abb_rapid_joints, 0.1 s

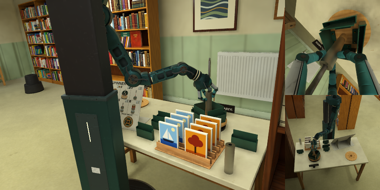R joints 71 16 87 -1 -44 -149, 301 -496 906, 42 -25 -87, 8 97 -24, 30, tips 0 -28 152, 19 11 149, -17 10 152. Torso joints 746. Base. Camera -884 -548 1333, 88 34 -32, 33 -94 -8
MoveAbsJ [70.7,16.2,87.2,-1.1,-44.2,-148.9], vmax, fine, tool0;
g_MoveTo 30.5;
Set_thumb [0.0,-28.1,152.2];
Set_index [19.4,11.2,149.1];
Set_middle [-17.4,10.1,151.8];
Set_torso [746.2];
Set_base [0.0,0.0,0.0];

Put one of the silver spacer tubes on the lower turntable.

MoveAbsJ [70.8,16.1,86.4,-0.8,-42.9,-148.9], vmax, fine, tool0;
g_MoveTo 16.4;
Set_thumb [0.0,-26.1,151.1];
Set_index [17.4,10.2,149.1];
Set_middle [-15.4,9.1,150.8];
